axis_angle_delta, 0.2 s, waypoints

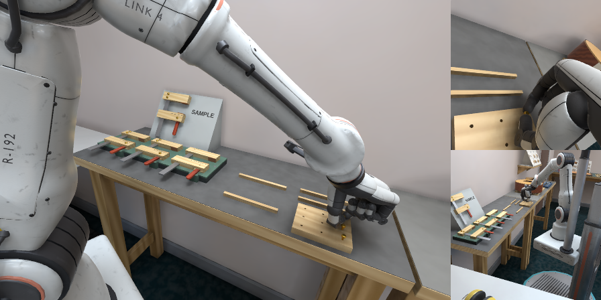R 619 -252 14, 9 -4 -99, 94 -32 10, 0, tips 24 54 153, 26 79 156, 10 61 93, -14 58 83, -30 58 75. Base. Camera 95 -330 392, 65 63 -42, 72 -69 6

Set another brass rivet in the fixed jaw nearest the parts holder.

position: 0.1 0.0 0.5; thumb: 0.1 0.7 -0.2; index: 0.1 -0.6 -0.3; middle: 0.0 0.1 -0.3; ring: 0.0 0.1 -0.3; little: 0.0 0.1 -0.2
base: 0.0 0.0 0.0
